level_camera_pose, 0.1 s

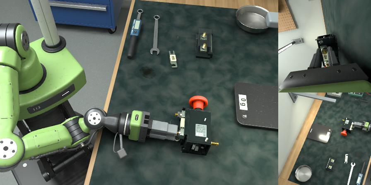R 98 719 388, 99 8 -15, -8 100 1, 24. Camera 1672, 0 80 59, 100 0 0
R525680347599508485492600501024

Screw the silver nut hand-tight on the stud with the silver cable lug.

R525680347598508485487594470024
